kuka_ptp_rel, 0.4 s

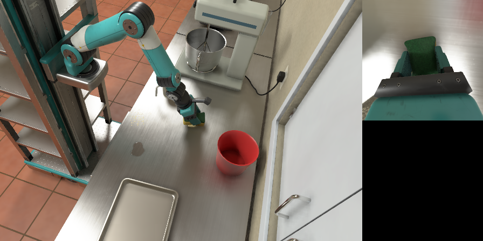R joints 5 46 111 -11 -8 161, 762 -94 27, 53 15 -83, 27 -96 0, 53. Torso joints 738. Camera 840 -851 942, -12 61 -78, 95 30 9

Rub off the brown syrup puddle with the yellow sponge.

PTP_REL {A1 0.14, A2 -0.93, A3 2.41, A4 -0.14, A5 -1.44, A6 -0.44}
GRIP(50.5)
